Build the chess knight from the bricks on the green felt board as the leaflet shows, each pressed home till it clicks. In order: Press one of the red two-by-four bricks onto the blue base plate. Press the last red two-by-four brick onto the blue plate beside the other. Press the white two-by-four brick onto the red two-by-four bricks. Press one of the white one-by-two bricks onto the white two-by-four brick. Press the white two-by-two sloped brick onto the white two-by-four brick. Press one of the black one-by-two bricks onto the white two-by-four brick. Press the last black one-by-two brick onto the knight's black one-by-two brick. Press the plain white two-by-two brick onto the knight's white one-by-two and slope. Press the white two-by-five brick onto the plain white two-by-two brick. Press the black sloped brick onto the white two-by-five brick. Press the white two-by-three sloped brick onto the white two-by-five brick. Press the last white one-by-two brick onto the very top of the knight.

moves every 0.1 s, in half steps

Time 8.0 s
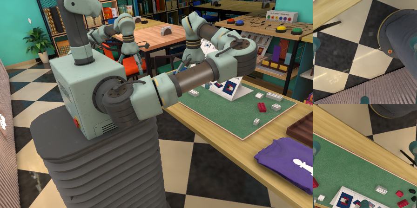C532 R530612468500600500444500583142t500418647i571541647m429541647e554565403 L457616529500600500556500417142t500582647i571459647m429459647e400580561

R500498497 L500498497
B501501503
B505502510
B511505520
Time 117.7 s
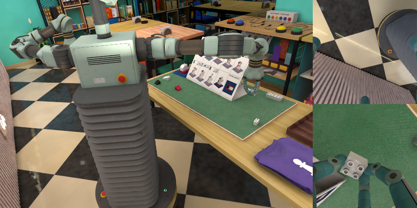C532 R609653498501600499428500430018t500460646i505502647m495502647e561571450 L362616582500600500600500499142t500582647i571459647m429459647e302581553

R355474593501418501500e497476503
R364478607501414501500e517482529
R373482617500412503500e537492555
R384486627500412503500
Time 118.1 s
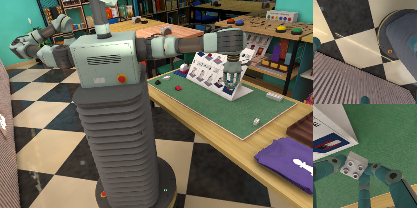C532 R585649516501600500471500404018t500460646i505502647m495502647e562568453 L362616582500600500600500499142t500582647i571459647m429459647e302581553

R391490633500412503500
R394492636501414501500
R396492637501418501500
R396492637501422501500e559536650
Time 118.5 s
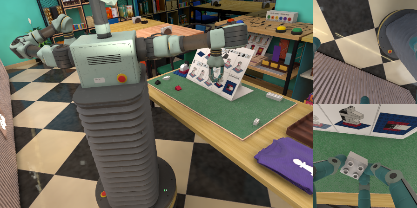C532 R568647537500600500517500401018t500460646i505502647m495502647e572568470 L362616582500600500600500499142t500582647i571459647m429459647e302581553

R396492637501428501500e553550660
R397492639501436501500e543566670
R397492639500446500500
R397492639500458500500
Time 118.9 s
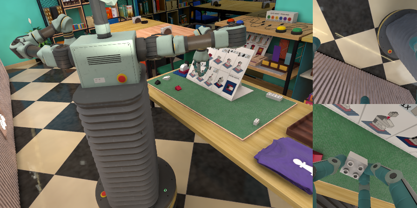C532 R552647559500600500551500414018t500460646i505502647m495502647e580577495 L362616582500600500600500499142t500582647i571459647m429459647e302581553

R399492640501472501500
R406490644501484501500
R417490649
R438488656
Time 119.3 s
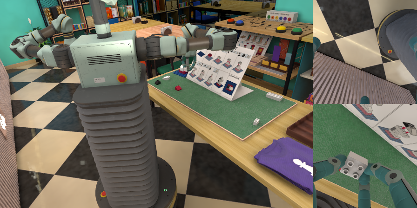C532 R538646582500600499562500421018t500460646i505502647m495502647e578589524 L362616582500600500600500499142t500582647i571459647m429459647e302581553

R458486664
R486486665
R510488665
R530500653
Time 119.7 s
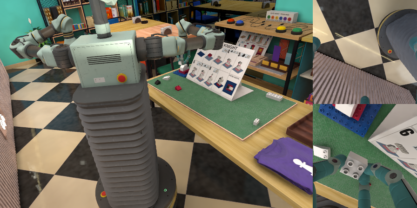C532 R534644608499600499562500421018t500460646i505502647m495502647e569594547 L362616582500600500600500499142t500582647i571459647m429459647e302580553

R536512637
R533530607
R525544574
R516546542
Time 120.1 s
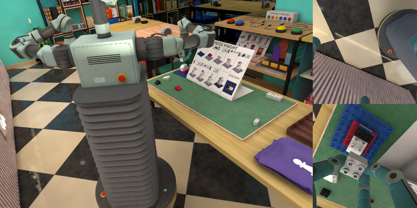C532 R539648627499600499562500421018t500460646i505502647m495502647e561594560 L362616582500600500600500499142t500582647i571459647m429459647e302580553

R510542519
R503528505
hold
hold
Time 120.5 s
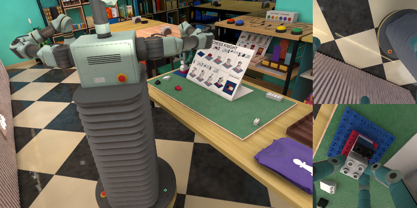C532 R540654629500600500562500421018t500460646i505502647m495502647e560597562 L362616582500600500600500499142t500582647i571459647m429459647e302580553

hold
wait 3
R501498499
hold
hold
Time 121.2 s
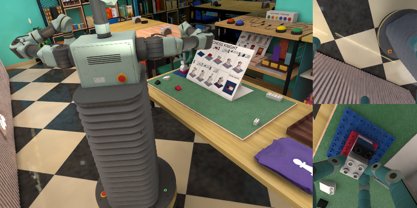C532 R540654629500600500562500421018t500460646i505502647m495502647e560597561 L362616582500600500600500499142t500582647i571459647m429459647e302580553

hold
R501498499
R504500498
R506502500500498500500
R507502501
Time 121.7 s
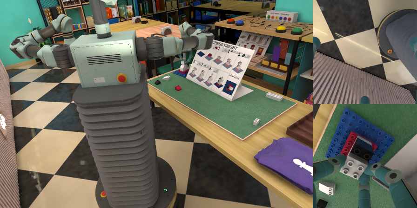C532 R541654630500600500562500422018t500460646i505502647m495502647e560597561 L362616582500600500600500499142t500582647i571459647m429459647e302580553

hold
hold
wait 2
R500498497
R500500497
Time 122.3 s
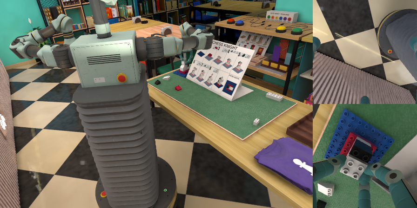C532 R541655630500600500562500422018t500460646i505502647m495502647e560597562 L362616582500600500600500499142t500582647i571459647m429459647e302580553

R499502499
R499504499
R499508499
R498508496
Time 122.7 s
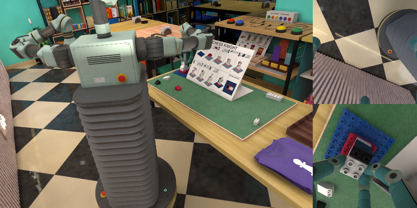C532 R541655630500600500562500422018t500460646i505502647m495502647e559598562 L362616582500600500600500499142t500582647i571459647m429459647e302580553

R498510496
R500514497
R500516497499500499500
R500518497
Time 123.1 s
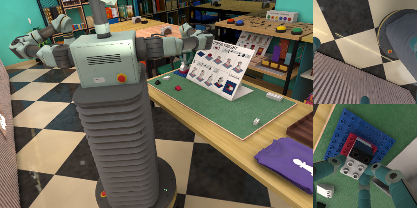C532 R541656630500600500562501422018t500460646i505502647m495502647e559599561 L361616582500600500600500499142t500582647i571459647m429459647e302580553

R500518497
R500520497
R500522497
hold
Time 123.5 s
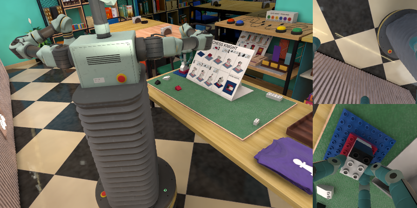C532 R541657630500600501562501422017t500460646i505502646m495502647e559599561 L361616581500600500600500499142t500582647i571459647m429459647e302581553

R503500500500500500500
R501500499499500499500
hold
hold
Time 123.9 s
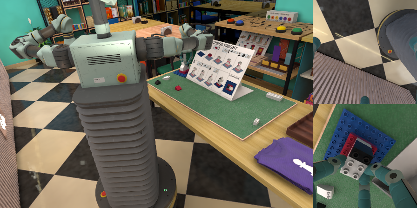C532 R541656630500600501562501422017t500460646i505502646m495502647e559599561 L361616582500600500600500499142t500582647i571459647m429459647e302581553

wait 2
R500502497t500526492i469483473m531483472
R500500497497500500500t500513497i484491489m517491489
Rt500499500i499500500m500500501
R500498497t500499500i501501500m499501500
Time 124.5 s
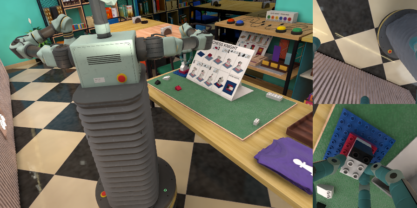C532 R541656630500600500562500422020t500459646i506502647m495502648e559598562 L361616582500600500600500499142t500582647i571459647m429459647e302580553

R498496496t500498500i502501499m498501499
R498486496t500497500i503501499m497501499
R497472495t500492500i511506499m489506499
R490448491t500483500i524515500m476514499
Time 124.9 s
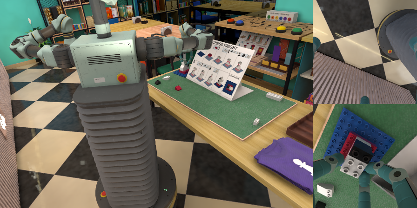C532 R541655630500600499562499422030t500454646i510505646m490505647e559597562 L362616582500600500600500499142t500582647i571459647m429459647e302580553

R476430481t500482500i530519500m469519500
R450426466t500490500
R428436446t500499501
R421456424t500504501
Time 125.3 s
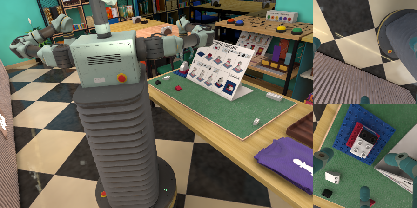C532 R535645626500600500562500422085t500439646i539523647m461522647e561593561 L362616582500600500600500499142t500582647i571459647m429459647e302580553

R431472403t500505500
R465488377500504500500t500506500
R499498357500508500500t500506500
R535504344500518500500t500507500
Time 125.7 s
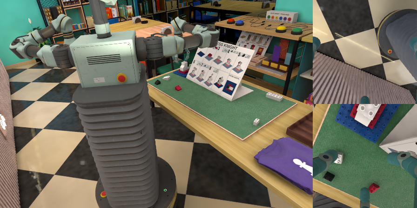C532 R527642609501600500561500421083t500446647i540524646m460523647e567592552 L361616582500600500600500499142t500582647i571459647m429459647e302580553

R559506341500530500500t500507500
R574508343500542500500
R581510344500552497500
R582510345500562497500
